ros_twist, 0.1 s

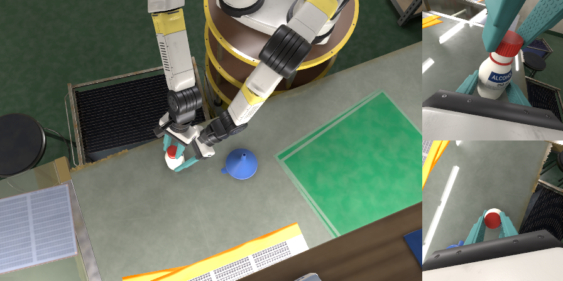R 701 -122 141, 34 -7 -94, -21 -98 0, 36. L 704 -123 38, 63 -57 -53, -67 -74 0, 63. Camera 980 131 1370, -28 -12 -95, -40 92 0

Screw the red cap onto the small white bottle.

right_twist: {linear: {x: 0.003, y: 0.003, z: -0.019}, angular: {x: 0.00, y: 0.00, z: 0.00}}
right_gripper: {position: 0.026}
left_twist: {linear: {x: 0.000, y: 0.000, z: 0.000}, angular: {x: 0.00, y: 0.00, z: 0.00}}
left_gripper: {position: 0.052}
